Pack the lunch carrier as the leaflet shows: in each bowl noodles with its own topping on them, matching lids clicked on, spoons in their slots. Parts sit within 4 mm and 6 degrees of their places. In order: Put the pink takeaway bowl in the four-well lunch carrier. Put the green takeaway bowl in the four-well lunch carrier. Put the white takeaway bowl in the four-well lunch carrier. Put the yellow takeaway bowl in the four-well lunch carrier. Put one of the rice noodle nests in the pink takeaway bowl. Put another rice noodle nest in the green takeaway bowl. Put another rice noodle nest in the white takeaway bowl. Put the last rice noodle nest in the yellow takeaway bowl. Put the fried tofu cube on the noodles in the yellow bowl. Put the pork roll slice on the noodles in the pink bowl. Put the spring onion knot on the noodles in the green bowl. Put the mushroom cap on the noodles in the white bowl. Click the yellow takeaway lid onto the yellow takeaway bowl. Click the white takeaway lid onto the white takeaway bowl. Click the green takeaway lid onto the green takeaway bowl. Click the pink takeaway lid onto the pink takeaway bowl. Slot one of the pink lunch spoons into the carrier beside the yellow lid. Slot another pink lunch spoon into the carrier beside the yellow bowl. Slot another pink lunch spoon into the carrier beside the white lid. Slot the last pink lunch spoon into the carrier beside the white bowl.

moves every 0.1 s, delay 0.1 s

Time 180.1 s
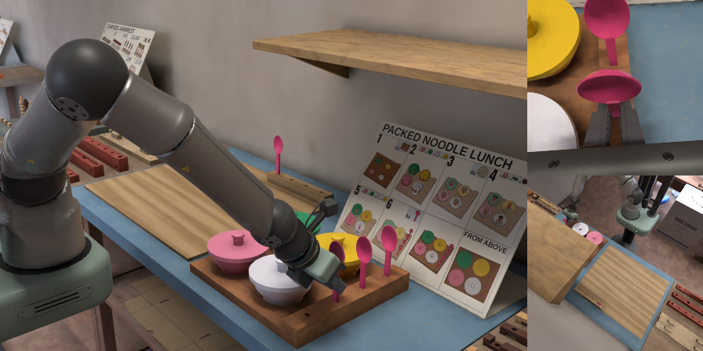C522 R530650487551576541562500422009e444540433

R500506500
hold
hold
hold
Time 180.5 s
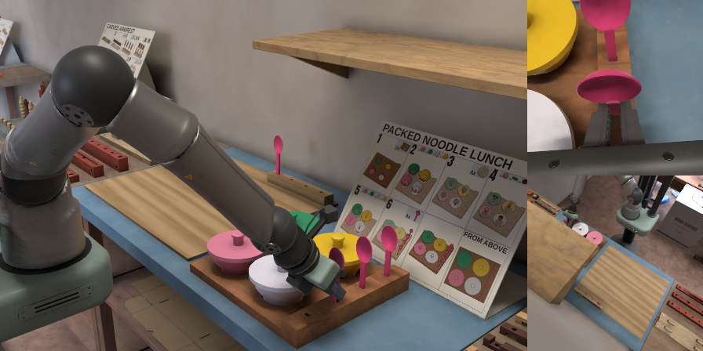C522 R530651487551576540563500422009e445541432

R500500499501500500515
hold
hold
hold
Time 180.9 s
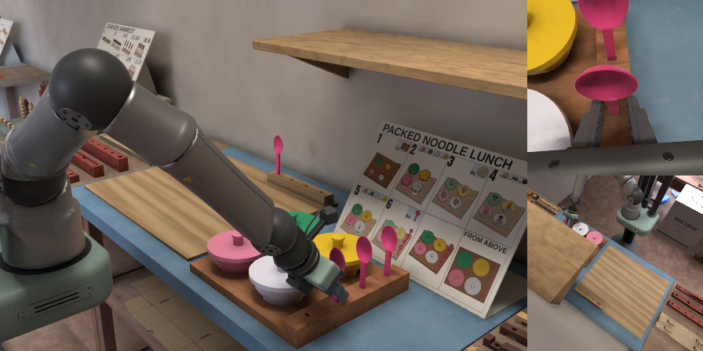C522 R530651487551576541563500422024e445542432

hold
hold
R494492496
R488482492
R479474493
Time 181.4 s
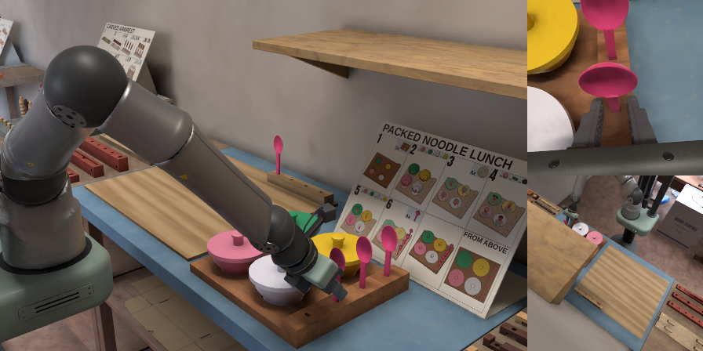C522 R526646485551576541562500422024e441539431

R473470500
R469471514
R470476530
R477484543
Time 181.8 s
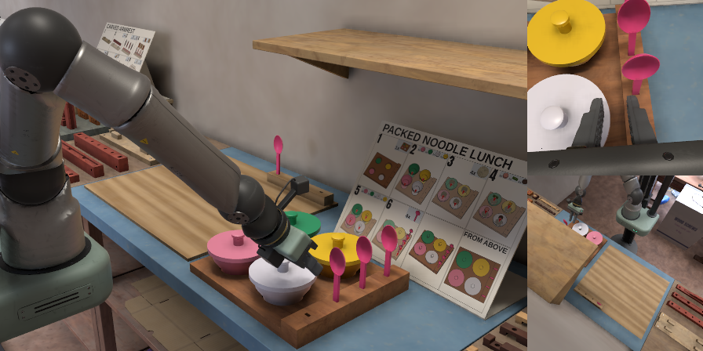C522 R515635491551576541562500422024e429526435

R484491549
R490496552
R493499553
R495500554e523488544
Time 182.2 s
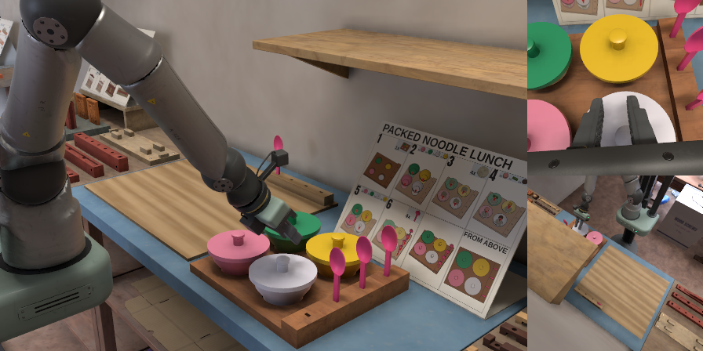C522 R509632514551576541562500422024e436517453

R496501554499500500500e522491545
R496501553e520493546
R496501553e517494548
R496501553
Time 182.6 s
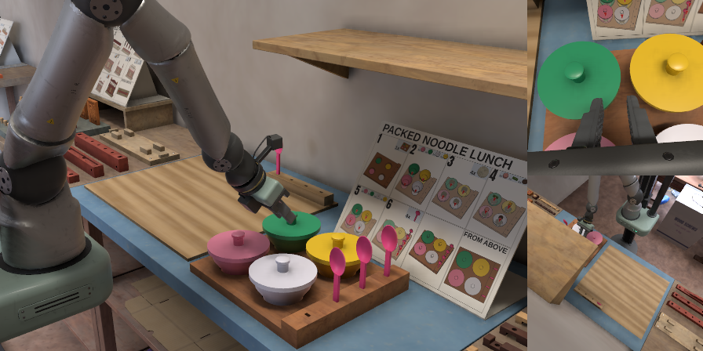C522 R508633537551576540562500422024e445514473

R496501554500500501500
R495501554
R495501553
R495502553
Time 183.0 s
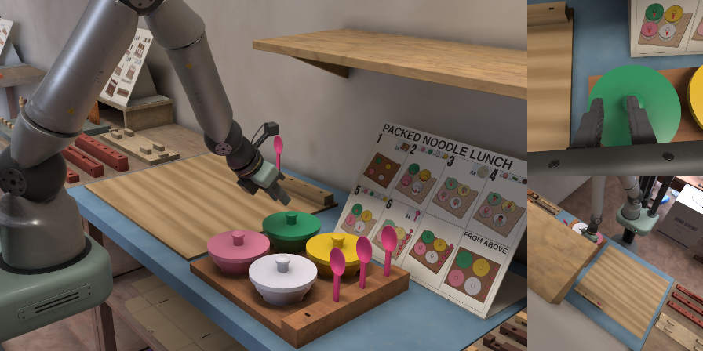C522 R506633561551576540562500422024e449513495

R495502554e504505543
R495502554e502506542
R495502553e498507543
R495502554e496508543
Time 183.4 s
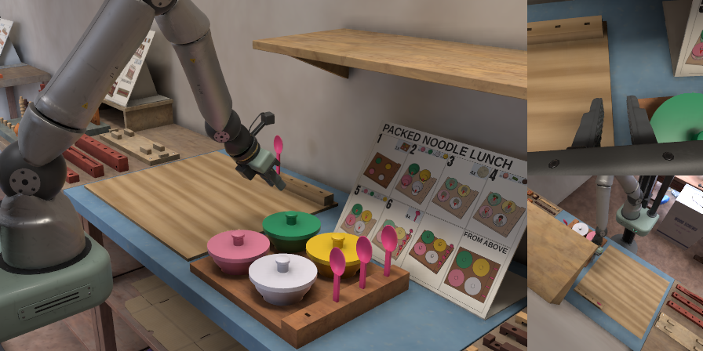C522 R504634585550576540562500422024e450516514

R495501553e494509543
R495502553e492510542
R494502554e491513541
R495502553e491515540
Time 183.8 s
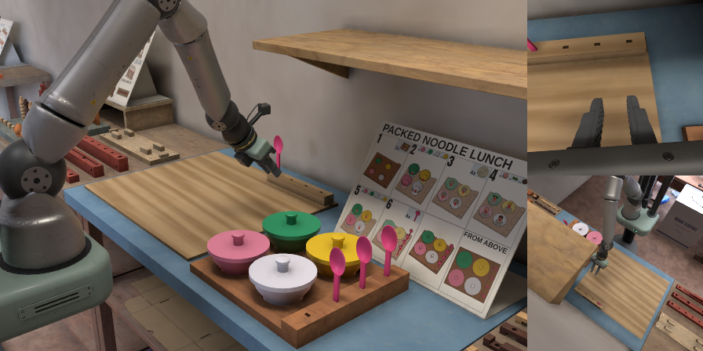C522 R502635609550576540562500422024e447521533

R495502553e492517537
R496503553e496520534
R497505553e501524530
R499507551
